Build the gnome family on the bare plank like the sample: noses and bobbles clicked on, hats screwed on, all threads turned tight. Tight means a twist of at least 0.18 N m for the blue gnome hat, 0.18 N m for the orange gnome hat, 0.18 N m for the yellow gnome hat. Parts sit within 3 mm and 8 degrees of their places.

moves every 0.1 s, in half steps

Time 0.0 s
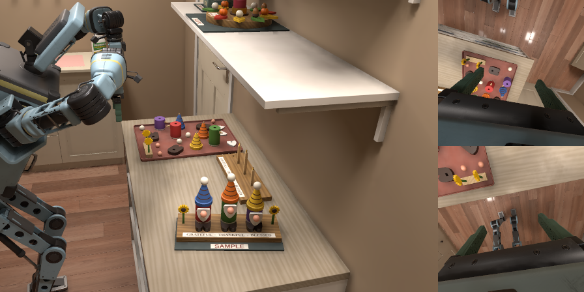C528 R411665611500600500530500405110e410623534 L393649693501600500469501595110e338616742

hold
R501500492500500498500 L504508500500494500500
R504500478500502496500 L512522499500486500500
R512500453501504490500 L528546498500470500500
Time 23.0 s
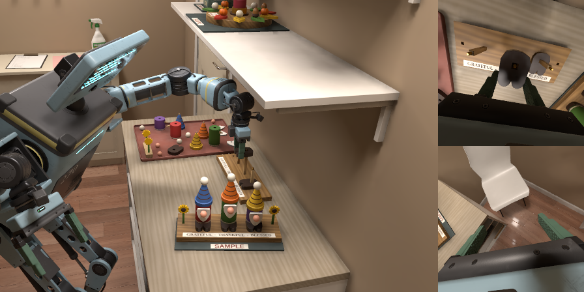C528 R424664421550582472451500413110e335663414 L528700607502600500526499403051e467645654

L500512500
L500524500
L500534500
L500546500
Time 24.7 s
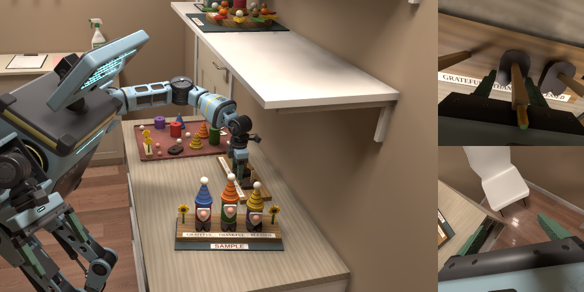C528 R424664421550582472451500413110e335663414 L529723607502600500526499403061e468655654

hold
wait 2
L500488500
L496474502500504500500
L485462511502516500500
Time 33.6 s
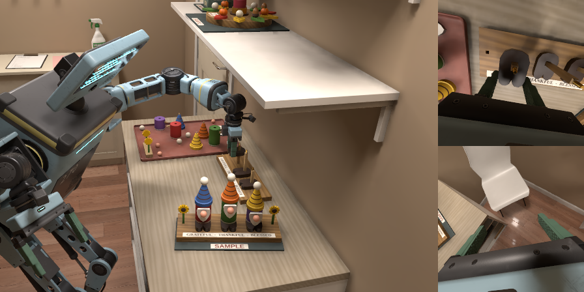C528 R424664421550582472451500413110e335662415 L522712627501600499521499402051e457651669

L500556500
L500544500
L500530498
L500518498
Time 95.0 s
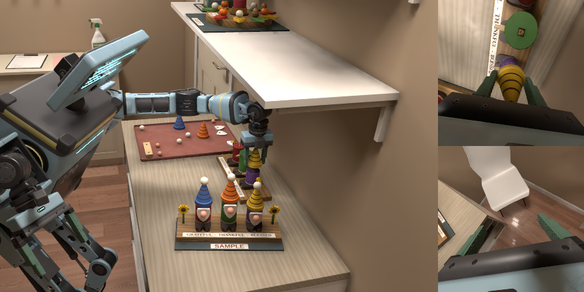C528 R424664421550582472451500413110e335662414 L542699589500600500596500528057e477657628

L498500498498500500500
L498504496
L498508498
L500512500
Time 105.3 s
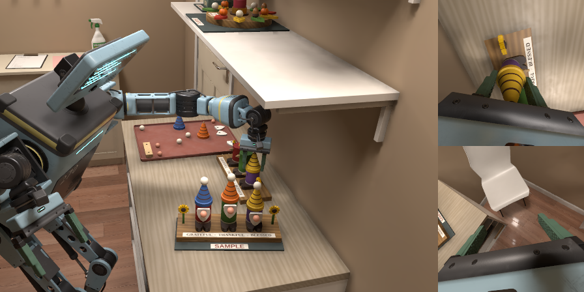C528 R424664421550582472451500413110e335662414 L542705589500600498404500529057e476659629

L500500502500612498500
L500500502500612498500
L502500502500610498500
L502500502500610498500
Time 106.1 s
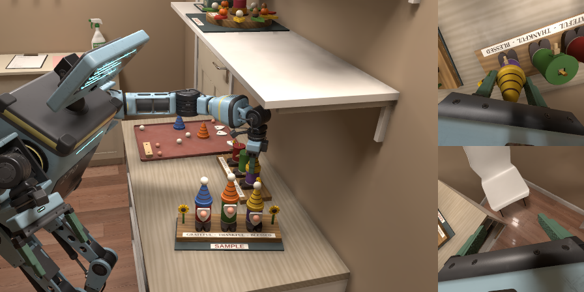C528 R424664421550582472451500413110e335662414 L542705589500600499532501595057e476658629

L500500500500524500500
hold
hold
L500500502500472500510
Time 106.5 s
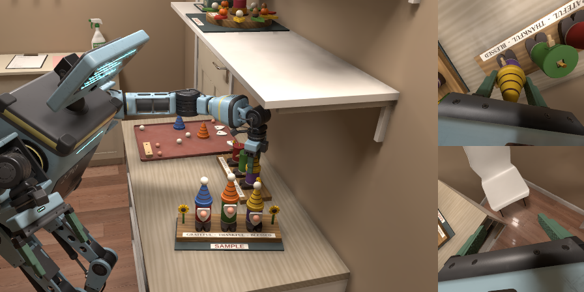C528 R424664421550582472451500413110e335662414 L542705589500600499542501591057e476658629

L500500502500442500509
L500500500500416502500
L500500498500398502500
L500500498500390500500
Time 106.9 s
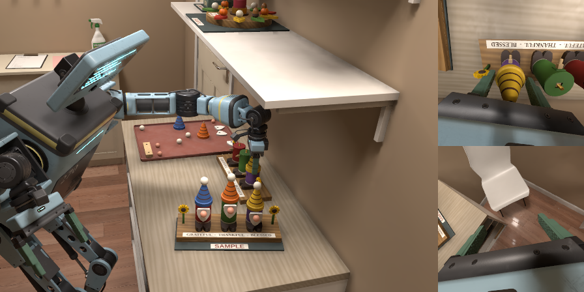C528 R424664421550582472451500413110e335662414 L542705589500600499483501599066e476658629

L500500500500390500500
L500500500500390500500
L500500500500388502500e498494500
L500500500500388502500
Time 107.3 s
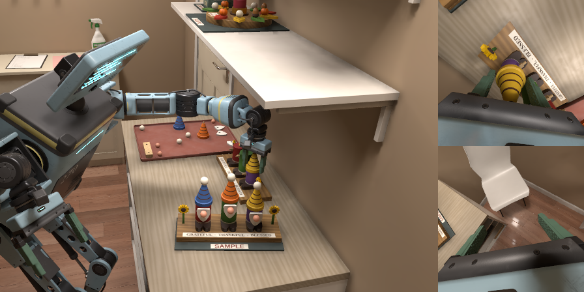C528 R424664421550582472451500413110e335662414 L542705589500600499415501553066e476658629

L500498500500388500500
L500500500500390500500
L500500500500386500500
L500502498500386502500
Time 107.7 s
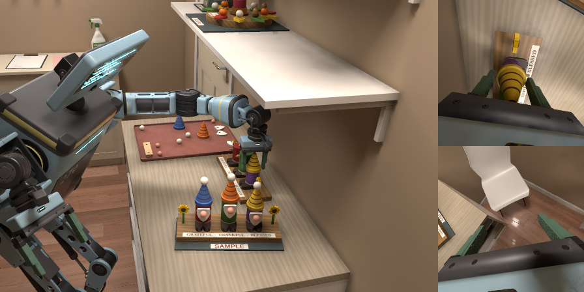C528 R424664421550582472451500413110e335662414 L542705589500600499404500470066e476658629

L500500500500390502500
L500500500500390500500
L500500500500388500500
L500500500500388500500
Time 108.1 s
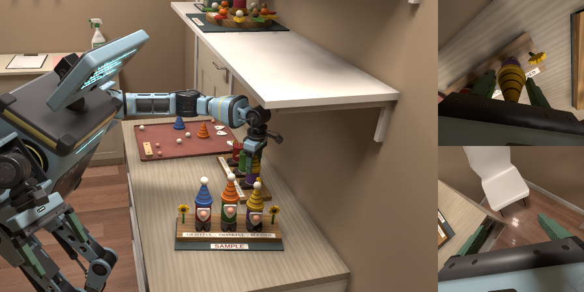C528 R424664421550582472451500413110e335662414 L542705589500600498459499409066e476659629

L500500500500388502500
L500500500500388502500
L500500500500388502500
L500500500500388500500
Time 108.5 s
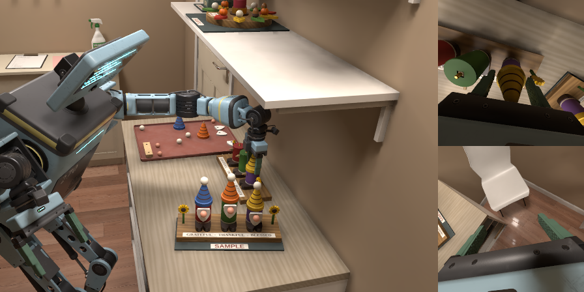C528 R424664421550582472451500413110e335662414 L542705589500600498541498409066e476660629

L500500500500388500500
L500500500500388502500
L500500500500388502500
L500500500500388502500
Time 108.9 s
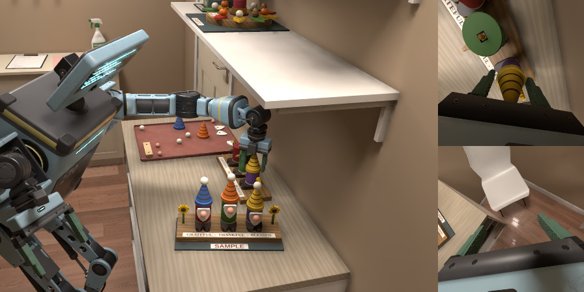C528 R424664421550582472451500413110e335662414 L542705589500600498596499472066e476660629

L500500500500388502500
L500500500500388502500
L500500500500406500500
L500500500500426500500
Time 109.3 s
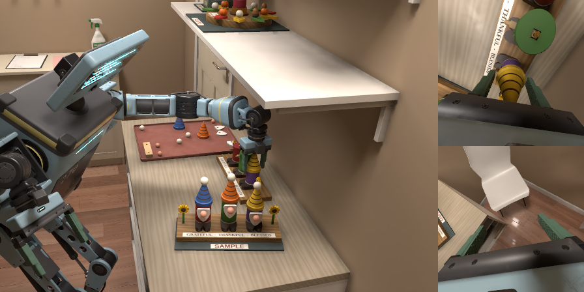C528 R424664421550582472451500413110e335662414 L542705589500600498587501549066e476661629

L500500500500456500500
L500500500500484502500
hold
L500500500500500500500
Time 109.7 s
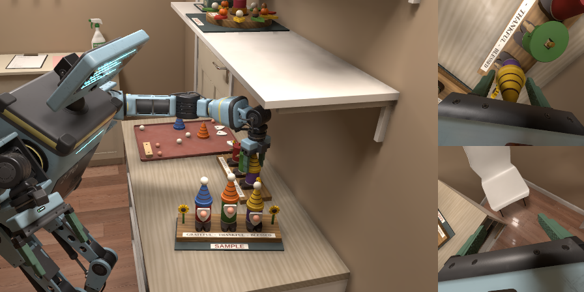C528 R424664421550582472451500413110e335662414 L542705589500600498576501565066e476661629

L500500500
hold
L500500500500502500489
L500500500500522500500
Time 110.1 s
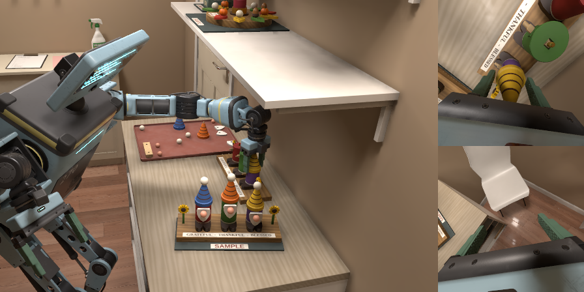C528 R424664421550582472451500413110e335662414 L542705589500600498576501565059e476661629

L500500500500550500500
L500500500500578498495
L500500500500598498500
L500500500500608498500
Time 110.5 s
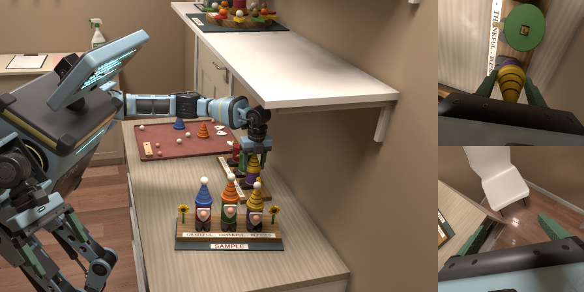C528 R424664421550582472451500413110e335662414 L542705589500600498599500516057e476661629

L500500500500612498500
L500500500500612498500
L500500500500612498500
L500500500500612496500
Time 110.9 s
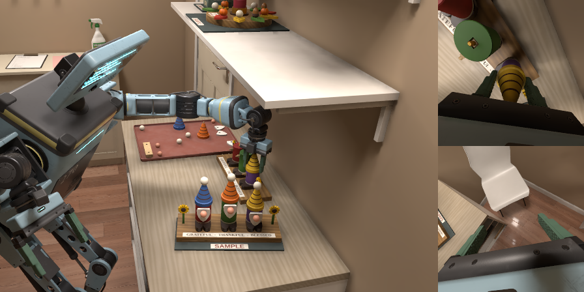C528 R424664421550582472451500413110e335662414 L542705589499600499578500437057e476660628

L500500500498614496500
L500500500498612498500
L500500500498612500500
L500500500498612500500
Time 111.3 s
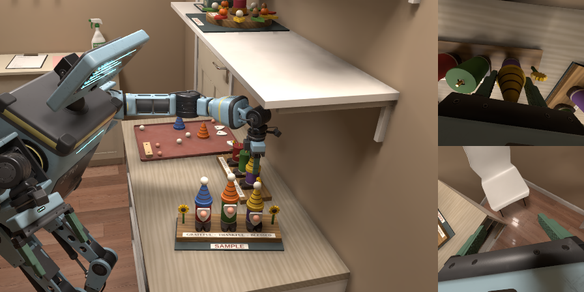C528 R424664421550582472451500413110e335662414 L542705589500600499503499400057e476660629

L500500500498612498500
L500500500498614498500
L500500500498612500500
L500500500500610500500
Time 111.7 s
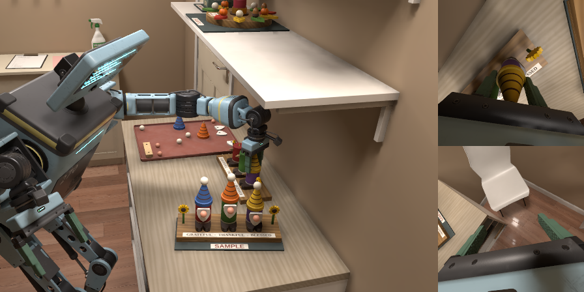C528 R424664421550582472451500413110e335662414 L542705589500600499427499432057e476659629

L500500500500612500500
L500500502500612500500
L500500502500610500500
L500500502500610498500
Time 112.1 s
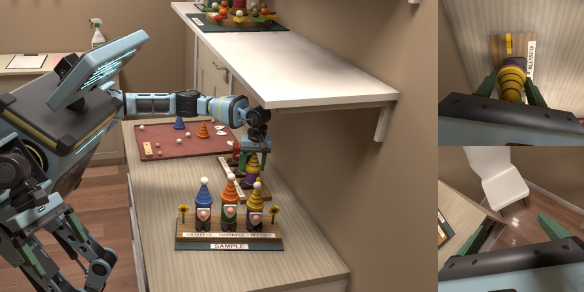C528 R424664421550582472451500413110e335662414 L542705589500600499401500511057e476659629

L500500500500612498500
L500500500500612498500
L500500500498612498500
L500500502498612498500
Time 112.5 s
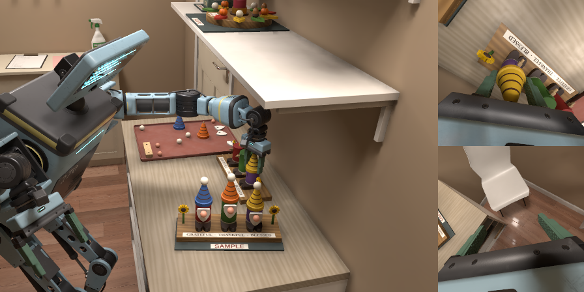C528 R424664421550582472451500413110e335662414 L542705589500600499442501582057e476658629

L500500502498612498500
L500500500498610498500
L500500500498598498500
L500500500498580500500
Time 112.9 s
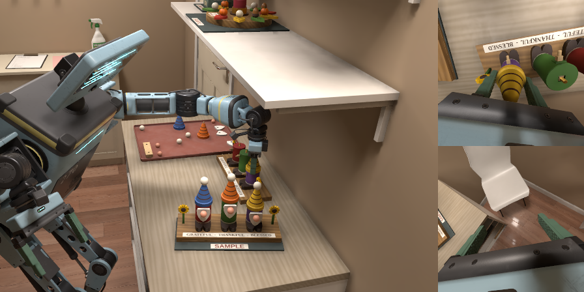C528 R424664421550582472451500413110e335662414 L542705589500600499519501598057e476658629

L500500500500552500500
L500500500500522500500
hold
hold
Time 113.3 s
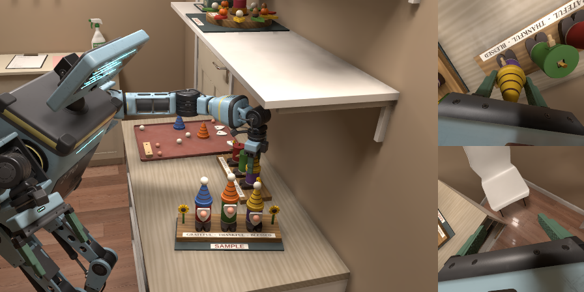C528 R424664421550582472451500413110e335662414 L542705589500600499542501591057e476658629

L500500500500472500510
L500500500500442500508
L500500500500416500500
L500500500500398502500
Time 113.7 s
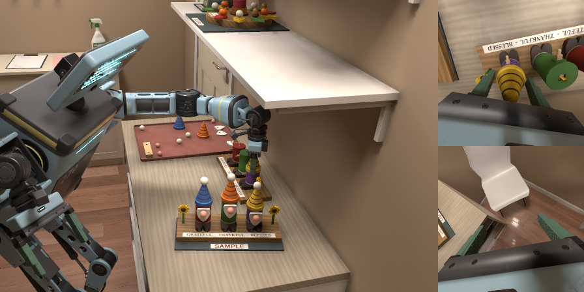C528 R424664421550582472451500413110e335662414 L542705589500600499504501600065e476658629

L500500500500390502500
L500500500500388500500
L500500500500388500500
L500500500500388500500e500494502
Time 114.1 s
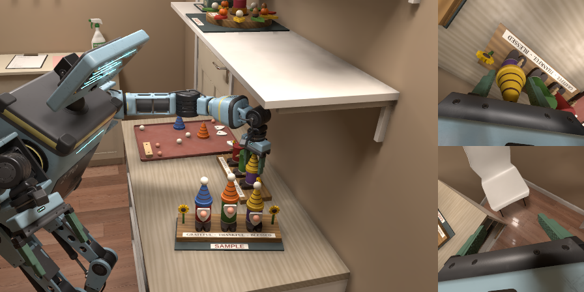C528 R424664421550582472451500413110e335662414 L542705589500600499428501570065e476659629

L500500500500388500500
L500498500500388500500
L500500500500388502500
L500502500498388502500
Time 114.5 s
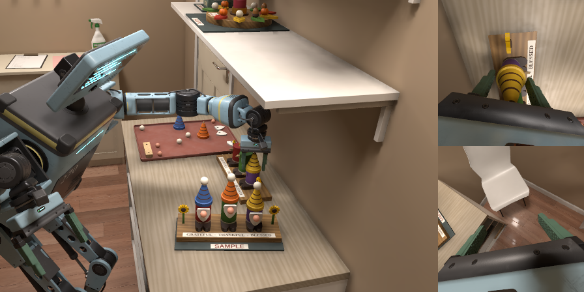C528 R424664421550582472451500413110e335662414 L542705589500600499400500492065e476658629

L500502500500388500500
L500500500500388500500
L500498500500388500500
L500500500500388502500
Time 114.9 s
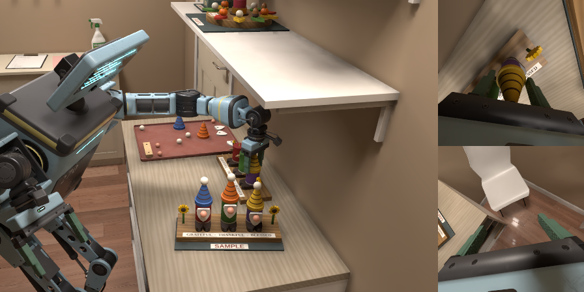C528 R424664421550582472451500413110e335662414 L542705589500600498441499419065e476659630

L500500500500390502500
L500500500500388500500
L500500500500388500500
L500500500500390502500
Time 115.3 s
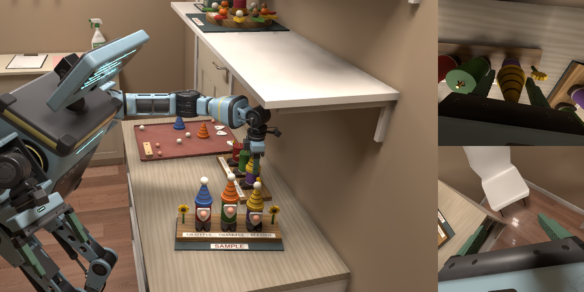C528 R424664421550582472451500413110e335662414 L542705589501600498522498402065e476660630

L500500500500390502500
L500500500500388502500
L500500500500388502500
L500500500500388502500
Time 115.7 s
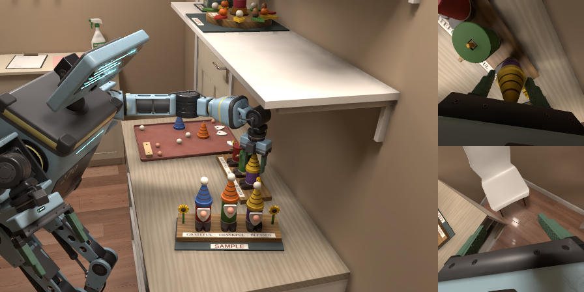C528 R424664421550582472451500413110e335662414 L542705589500600498588499452065e476660629

L500500500500388500500
L500500500500386500500
L500500500500388502500
L500500500500406502500
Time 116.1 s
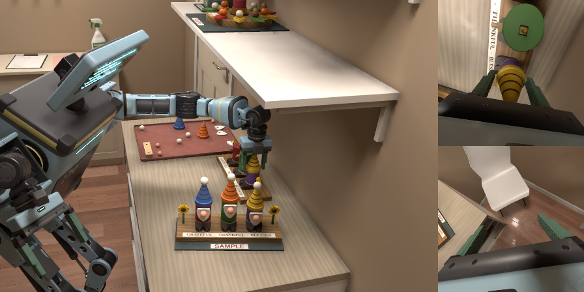C528 R424664421550582472451500413110e335662414 L542705589500600498594500534065e476661629

L500500498500426502500
L500500500500456500500
L500500500500482500500
hold
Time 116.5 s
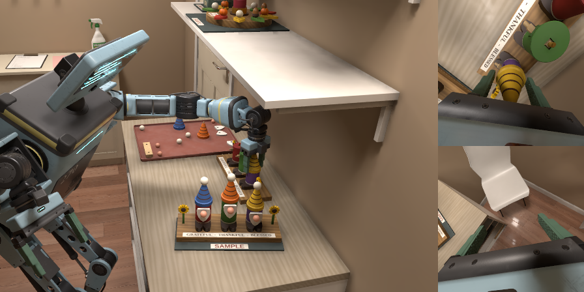C528 R424664421550582472451500413110e335662414 L542705589500600498575501566065e476661629

hold
L500500500500530500489
L500500500500560500500
L500500500500584498500
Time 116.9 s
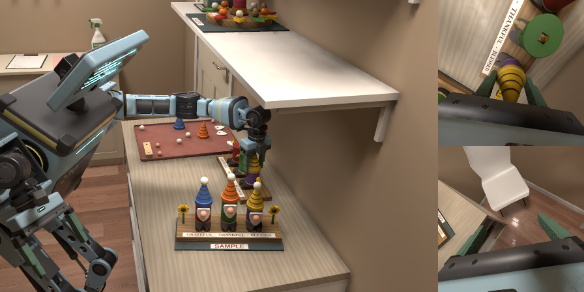C528 R424664421550582472451500413110e335662414 L542705589500600498588501548057e476661629

L500500500500602498500
L500500500500612498500
L500500500500612498496
L500500500500612498500
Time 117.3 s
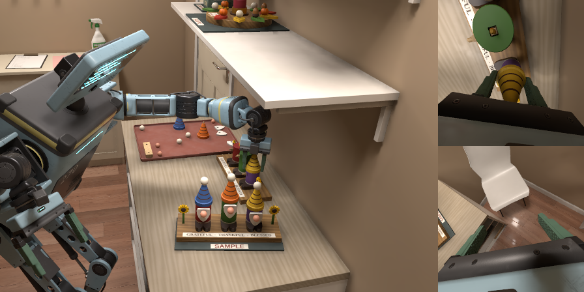C528 R424664421550582472451500413110e335662414 L542705589500600498595500470057e476661629

L500500500500612498500
L500500500500612498500
L500500500500612498500
L500500500498612498500
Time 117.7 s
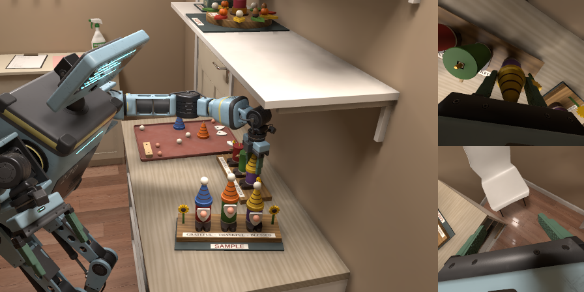C528 R424664421550582472451500413110e335662414 L542705589499600499540500408057e476660628

L500500500498610498500
L500500500498612498500
L500500500498612498500
L500500500498612498500
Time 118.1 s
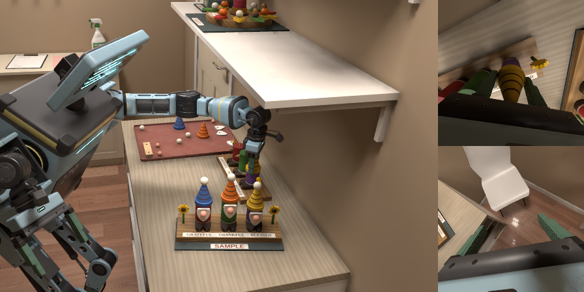C528 R424664421550582472451500413110e335662414 L542705589500600499458499409057e476659629

L500500500498614500500
L500500500500612500500
L500500500500612500500
L500500500500612500500
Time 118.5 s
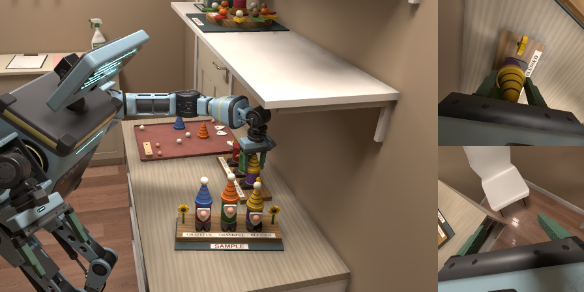C528 R424664421550582472451500413110e335662414 L542705589500600499404500473057e476659629

L500500500500612500500
L500500500498612498500
L500500500498612498500
L500500500500612498500
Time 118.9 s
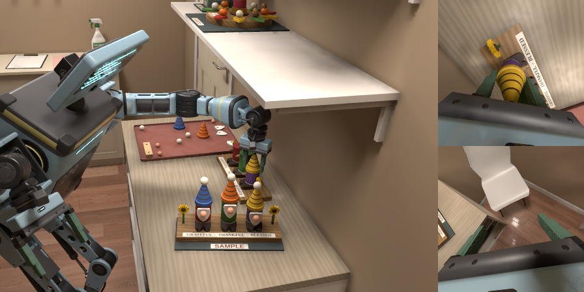C528 R424664421550582472451500413110e335662414 L542705589500600498416501554057e476659629

L500500500500612498500
L500500500500612498500
L500500500500612498500
L500500500498610498500
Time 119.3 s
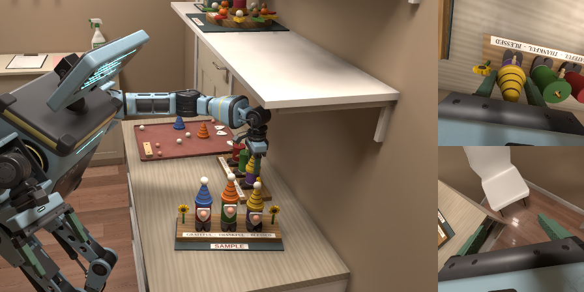C528 R424664421550582472451500413110e335662414 L542705589500600499485501599057e476658629

L500500500498598500500
L500500500500576500500
L500500500500544500500
L500500500500516500500
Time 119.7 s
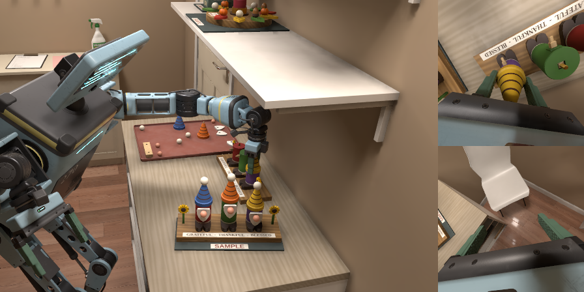C528 R424664421550582472451500413110e335662414 L542705589500600499541501591057e476658629

hold
hold
L500500500500474500510
L500500500500444500509
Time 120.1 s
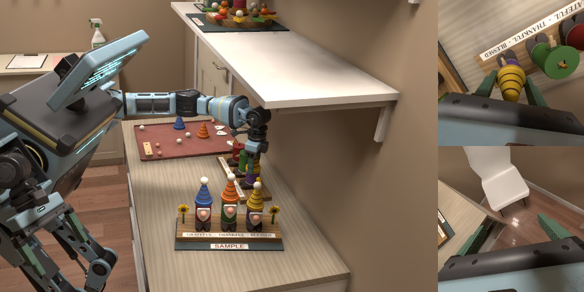C528 R424664421550582472451500413110e335662414 L542705589500600499535501594065e476658629

L500500502500416500500
L500500500500396500500
L500500500500388500500
L500500500500386502500
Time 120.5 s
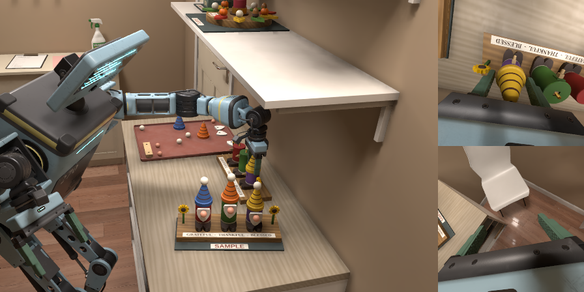C528 R424664421550582472451500413110e335662414 L542705589500600499463501593066e476659629

L500500500500388502500e498494500
L500500498500386500500
L500500500500386500500
L500502502500386500500
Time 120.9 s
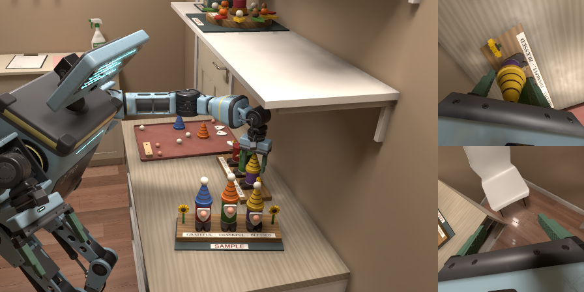C528 R424664421550582472451500413110e335662414 L542705589500600499406501533066e476658629

L500500500500386500500
L500500500500386502500
L500500500500386502500
L500500500500386500500
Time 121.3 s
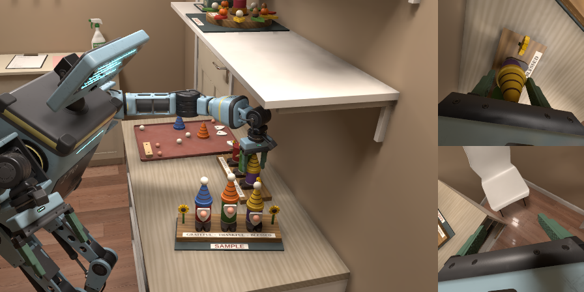C528 R424664421550582472451500413110e335662414 L542706589500600499414499449066e476659629

L500500500500386500500
L500500500500386500500
L500500498500386500500
L500500500500390502500
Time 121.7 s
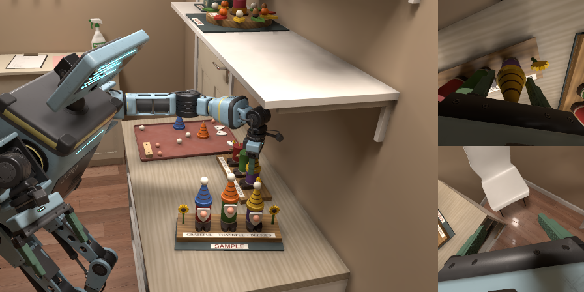C528 R424664421550582472451500413110e335662414 L542706589500600499483499402066e476659629

L500500500500408502500
L500500500500432500500
L500500500500462500500
hold
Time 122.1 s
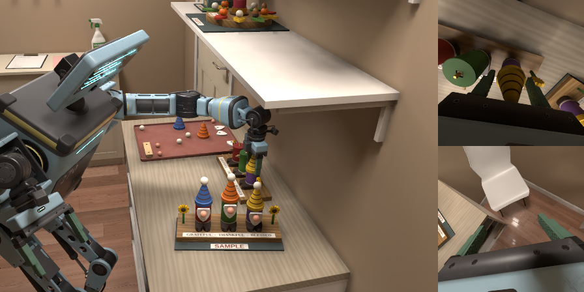C528 R424664421550582472451500413110e335662414 L542706589500600498535498406066e476660629

hold
hold
L500500500500526500488
L500500500500554500500
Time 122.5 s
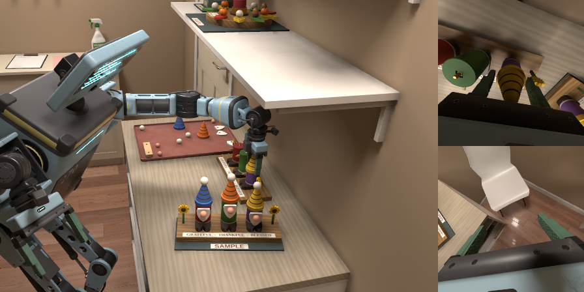C528 R424664421550582472451500413110e335662414 L542706589500600498528499404058e476660629

L500500500500580500500
L500500500500600498500
L500500500500606498496
L500500500500608498500
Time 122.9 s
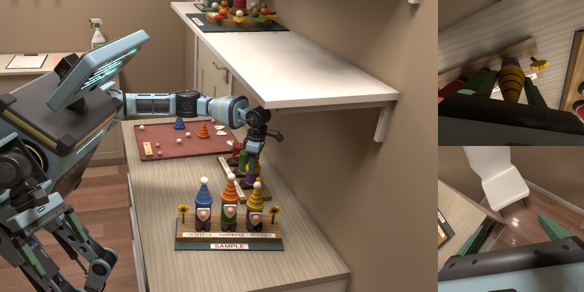C528 R424664421550582472451500413110e335662414 L542706589500600498460499408057e476659629

L500500500500608498500
L500500502500608498500
L500500502500610498500
L500500502500608498500
